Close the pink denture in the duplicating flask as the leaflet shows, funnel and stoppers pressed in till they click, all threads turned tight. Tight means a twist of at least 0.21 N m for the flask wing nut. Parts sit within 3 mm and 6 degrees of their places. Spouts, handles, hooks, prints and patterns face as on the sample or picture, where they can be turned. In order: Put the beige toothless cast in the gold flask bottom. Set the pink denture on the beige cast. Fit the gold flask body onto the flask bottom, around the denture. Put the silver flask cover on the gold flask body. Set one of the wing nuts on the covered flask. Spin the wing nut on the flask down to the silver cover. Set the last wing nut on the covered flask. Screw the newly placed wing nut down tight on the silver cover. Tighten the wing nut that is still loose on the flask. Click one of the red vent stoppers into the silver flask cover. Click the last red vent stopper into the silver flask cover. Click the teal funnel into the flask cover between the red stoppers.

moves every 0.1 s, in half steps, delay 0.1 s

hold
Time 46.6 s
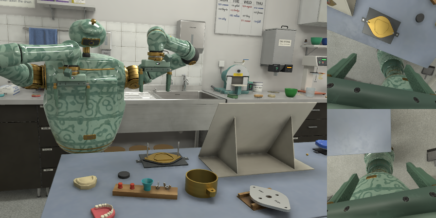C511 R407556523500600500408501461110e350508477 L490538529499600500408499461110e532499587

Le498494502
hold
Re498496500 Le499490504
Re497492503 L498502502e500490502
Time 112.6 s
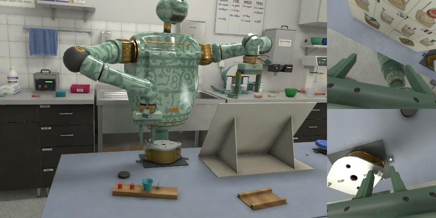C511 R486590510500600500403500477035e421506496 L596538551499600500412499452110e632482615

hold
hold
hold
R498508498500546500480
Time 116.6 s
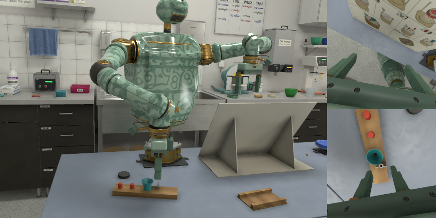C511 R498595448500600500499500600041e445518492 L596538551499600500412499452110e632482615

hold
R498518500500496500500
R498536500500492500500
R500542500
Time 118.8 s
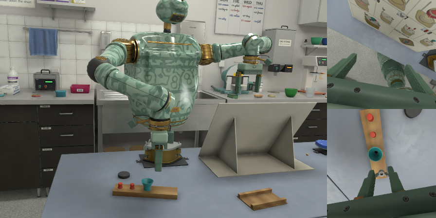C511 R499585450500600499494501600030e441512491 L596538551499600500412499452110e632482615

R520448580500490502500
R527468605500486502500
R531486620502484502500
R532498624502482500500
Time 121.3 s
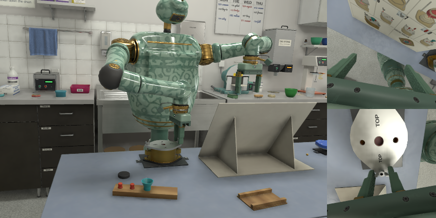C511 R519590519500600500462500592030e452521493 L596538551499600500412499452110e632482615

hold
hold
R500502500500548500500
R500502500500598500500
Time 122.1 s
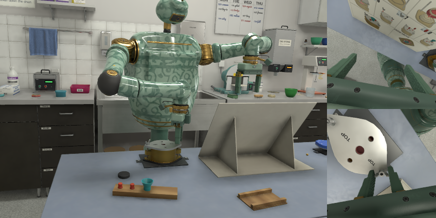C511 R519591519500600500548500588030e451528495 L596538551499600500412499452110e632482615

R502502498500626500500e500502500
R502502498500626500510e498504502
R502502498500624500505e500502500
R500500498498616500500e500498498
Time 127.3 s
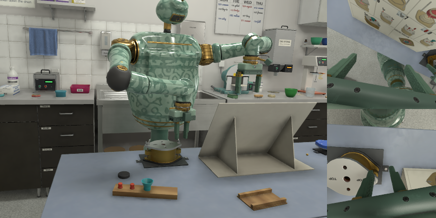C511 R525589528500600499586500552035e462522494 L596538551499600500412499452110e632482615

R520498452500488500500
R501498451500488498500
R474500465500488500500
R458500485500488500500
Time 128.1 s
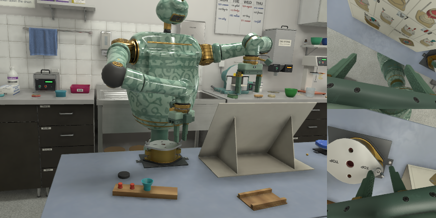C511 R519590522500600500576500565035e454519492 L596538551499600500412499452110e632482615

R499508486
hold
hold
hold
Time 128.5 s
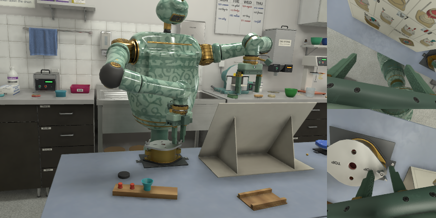C511 R519591520500600500576500565035e453519492 L596538551499600500412499452110e632482615

R500500502500550500481
R503500503500600500500
R505500503500622500500
R504500501500622500500
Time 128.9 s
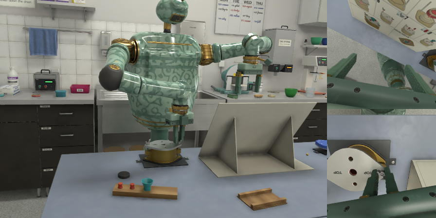C511 R519591520500600500597500525016e452525494 L596538551499600500412499452110e632482615

R504500501498622500500e496528511
R502498500498624500500e499512504
R502498500500624500500e500504502
R502500498500616498500e498504502
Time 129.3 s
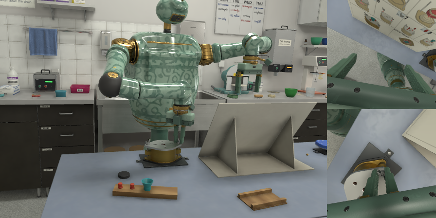C511 R520591520500600500580500440016e452529496 L596538551499600500412499452110e632482615

R502500500500574500497
R500500500500528500500
R500500500500504500496
R500500500500500500509
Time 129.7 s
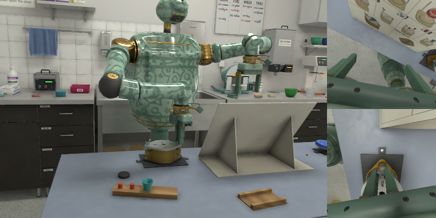C511 R520591520500600500546500411016e451529496 L596538551499600500412499452110e632482615

hold
R498498500500500500490
hold
R498498502500500500503
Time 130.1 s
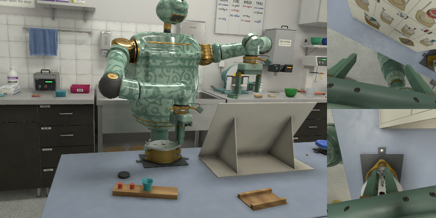C511 R520591520500600500546500411012e451529496 L596538551499600500412499452110e632482615

hold
hold
hold
R500500500500454500504
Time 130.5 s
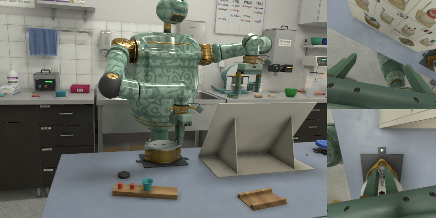C511 R520591520500600500546500411015e451529496 L596538551499600500412499452110e632482615

R498500502500408500523
R497500503500388500500
R496500501500388500500
R498498500500388500500
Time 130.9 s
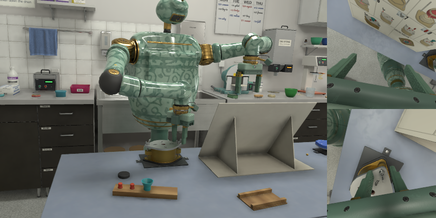C511 R519591520500600500589500455038e453523493 L596538551499600500412499452110e632482615

R498498500500388500500
R498500500500388502500
R498500500500388502500
R498498498500388500500
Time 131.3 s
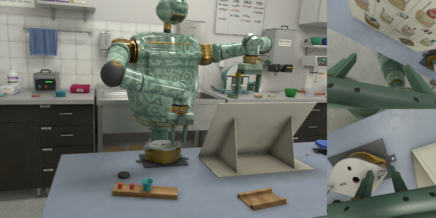C511 R519591520500600500594500535038e456515491 L596538551499600500412499452110e632482615

R498498498500388500500e515456493
R498498500500388500500
R500498500500388500500
R500500498500388500500
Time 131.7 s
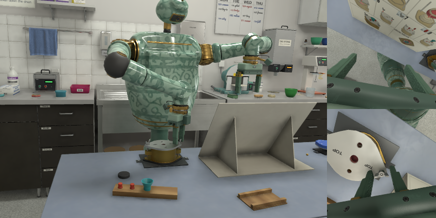C511 R519591520500600499548501588038e458508490 L596538551499600500412499452110e632482615

R500500498500388500500
R500498498500386500500
R500498498500402502477
R498498500500476502500
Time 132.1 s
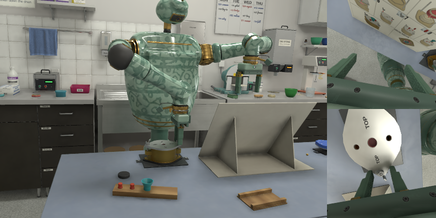C511 R519591519500600499459501591038e463500490 L596538551499600500412499452110e632482615

R498500502500556500500
R498500502500598498500
R498500502500606500500
R499500504502606500500
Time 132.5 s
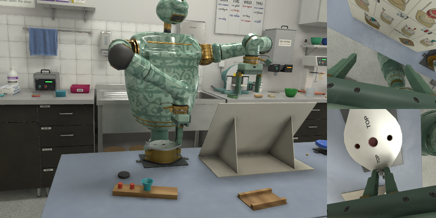C511 R519591519500600499495501600015e460505490 L596538551499600500412499452110e632482615

R499500504500606500500
R499500504500606500500
R501500504500606500500
R501500504500606498500e489530505
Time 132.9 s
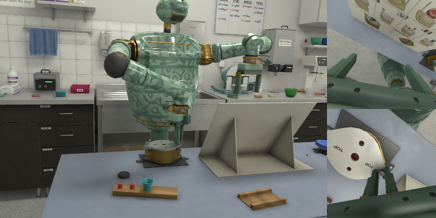C511 R519591520500600500567500575015e456512491 L596538551499600500412499452110e632482615

R501500504500606498500
R501500504500606500500
R501500504500598500500
R501500504500564500500
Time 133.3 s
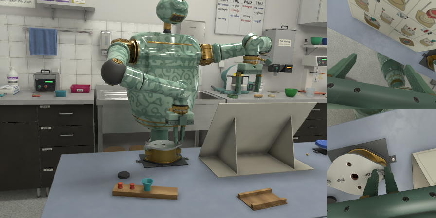C511 R519591520500600500600500508016e454519492 L596538551499600500412499452110e632482615

hold
hold
hold
R500500502500516500500
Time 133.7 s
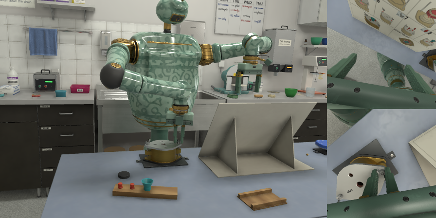C511 R519591520500600499599500489017e454520492 L596538551499600500412499452110e632482615

R500500502500530500500
R500500502500534500500
R500500502500530500500
R500500502500520500500
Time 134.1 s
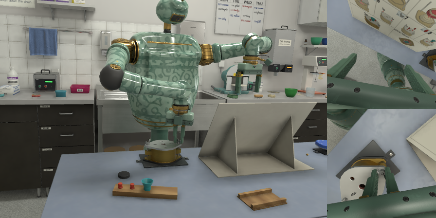C511 R519591520500600500596500471018e453522493 L596538551499600500412499452110e632482615

hold
hold
R500500498500520500500
R500500498500536500500
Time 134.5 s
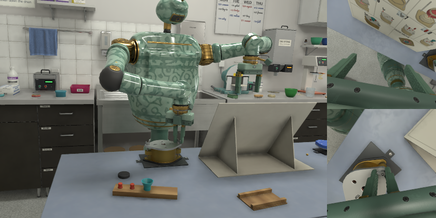C511 R519591520500600500594500466018e453522493 L596538551499600500412499452110e632482615

R500500498500540500500
R500500498500536500500
R499500496498524502500
R497500495498512502500
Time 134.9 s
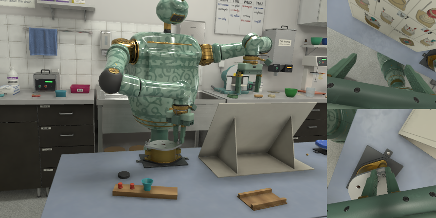C511 R520591521501600500582499443020e452525494 L596538551499600500412499452110e632482615

hold
hold
R498500498500500500500
hold
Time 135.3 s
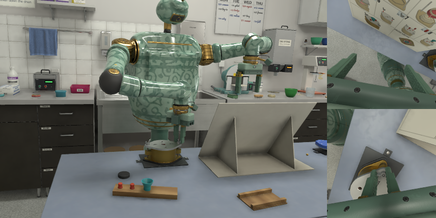C511 R520591521501600500581499441019e452525494 L596538551499600500412499452110e632482615

hold
R498500498
R500500500500500500500
hold
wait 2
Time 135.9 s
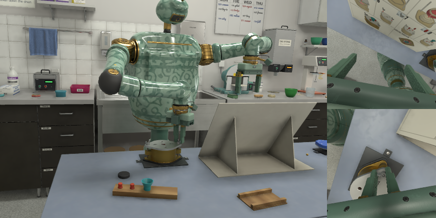C511 R520591521502600500581499442019e452526494 L596538551499600500412499452110e632482614

R500500500500500500500
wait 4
R497500497500498502510
R497500495499494504509
hold
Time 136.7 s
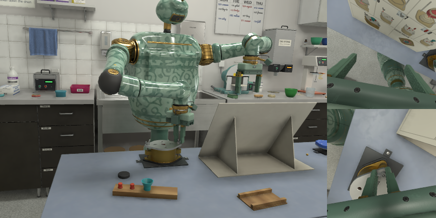C511 R519591520501600500582499443029e452525494 L596538551499600500412499452110e632482615

R500498498500498502500
hold
hold
hold
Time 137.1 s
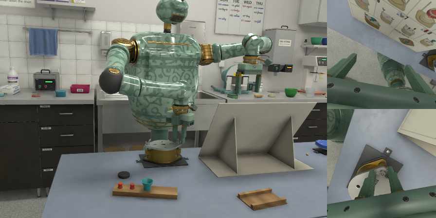C511 R519591520500600500583500444028e452525494 L596538551499600500412499452110e632482615

hold
R498468502500496500500
R494438501500488500500
R481434496500456500500
R466452493500424500500
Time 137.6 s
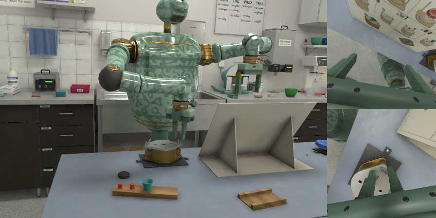C511 R519585520500600500585500448028e452521493 L596538551499600500412499452110e632482615

R459472491500404500500
R459488489500398502500
R459498489500396502500
R459500489500396500500
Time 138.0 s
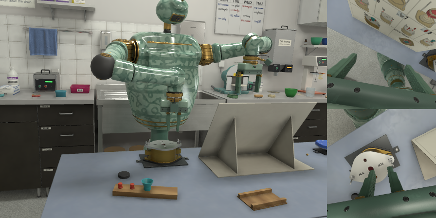C511 R510578518500600500598500518028e443509490 L596538551499600500412499452110e632482615

R457500489500396500500
R456500487500396500500
R459500489500396502500
R459500489500396502500e470462505
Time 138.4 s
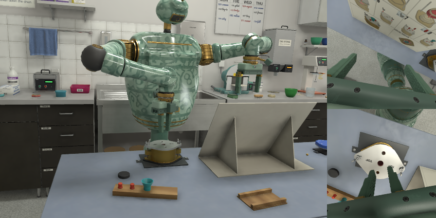C511 R501578515500600500559500581028e435502491 L596538551499600500412499452110e632482615

R459500489500396500500e467462507
R459502489500396500500
R459506491500396500500
R461512490500402500500
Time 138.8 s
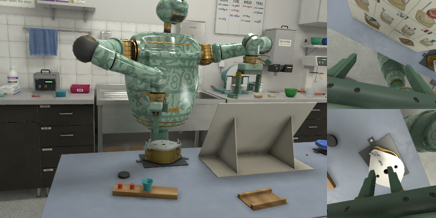C511 R493579513500600500487500599028e427495493 L596538551499600500412499452110e632482615

R469524490500424500500
R480534494500450500500
R489526498500476502500
hold
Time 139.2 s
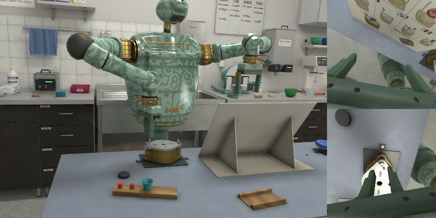C511 R487584511500600500442500581028e425495493 L596538551499600500412499452110e632482615

hold
hold
R500516500500508500500
R498532500500516500500
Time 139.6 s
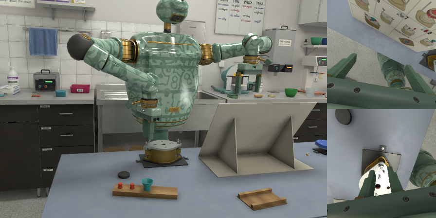C511 R487585511500600500441500581028e425496493 L596538551499600500412499452110e632482615

R498532500
R498522500
R498510500500502498500
hold
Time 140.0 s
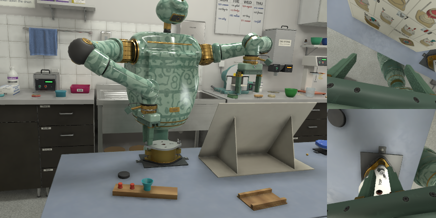C511 R486591511500600500447500585028e426499493 L596538551499600500412499452110e632482615

hold
hold
R500500502500544500487
R501500504500588500500e493518504
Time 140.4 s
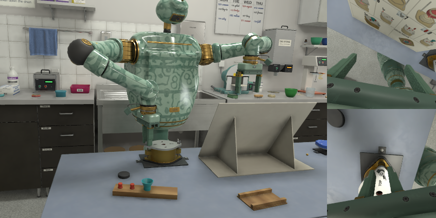C511 R486591511500600500450500587027e425501493 L596538551499600500412499452110e632482615

R499500504500606500500
R499500504500608500500
R499498504500608500500
R501498506500608500500
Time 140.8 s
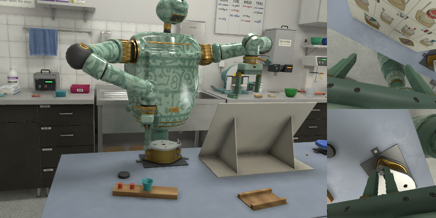C511 R486591511500600499524501597016e422506495 L596538551499600500412499452110e632482615

R501500506502610500500
R501500506502610500500
R501500506502608500500e495522507
R501500506500608500500
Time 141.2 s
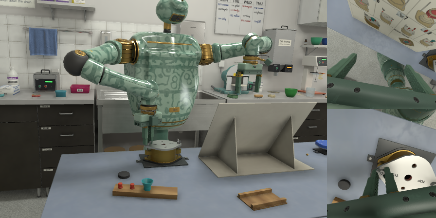C511 R487591511500600499580500560016e420510496 L596538551499600500412499452110e632482615

R503500505500610500500
R503500505502602500500
R503500505502566500500
hold
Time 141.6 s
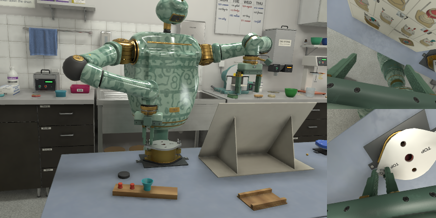C511 R487591511500600499599500487017e419515498 L596538551499600500412499452110e632482615

hold
hold
R503498505500512498500
R503498505500524498500
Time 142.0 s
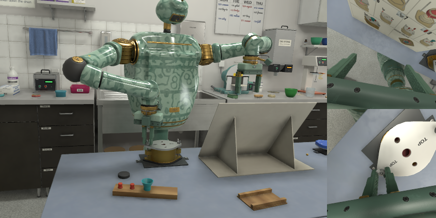C511 R487591511499600499597500476017e418516498 L596538551499600500412499452110e632482615

R503498505502528500500
R503498505502526500500
hold
hold
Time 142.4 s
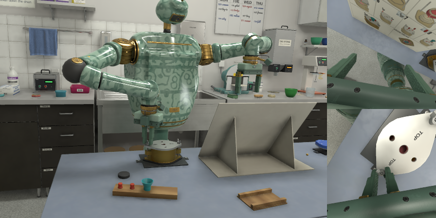C511 R487591511500600499591500459017e418517499 L596538551499600500412499452110e632482615

hold
R500498502500500500500
hold
hold
hold
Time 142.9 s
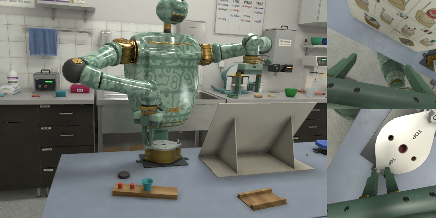C511 R487591511500600499591500460017e418517499 L596538551499600500412499452110e632482615

R500500500500500500500
hold
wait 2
R500500502500498500511
R503498503500496500500
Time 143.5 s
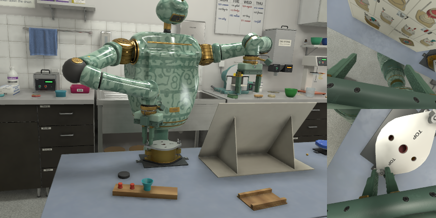C511 R487591511500600499592500460017e418517499 L596538551499600500412499452110e632482615

R503498503502496500500
hold
hold
hold
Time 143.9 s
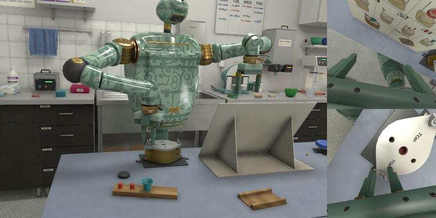C511 R487591512500600500593500463028e418517499 L596538551499600500412499452110e632482615

hold
hold
R498466498498502500500
R496436491498508500500
R490434463500530500500
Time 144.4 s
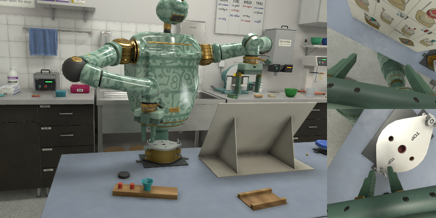C511 R487584511500600499592500460028e417514499 L596538551499600500412499452110e632482615

R481450433502556500500
R472472404502578498500
R469490388500590500500
R468498382500596500500
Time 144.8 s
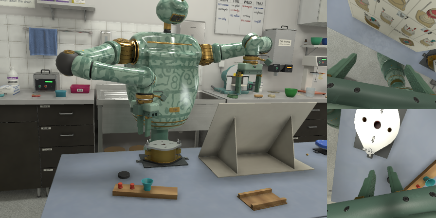C511 R482578496500600500567500426028e411510501 L596538551499600500412499452110e632482615

R467500380500598500500
R467502378500598500500
R467502378498596500500e516500490
R468508382498594500500
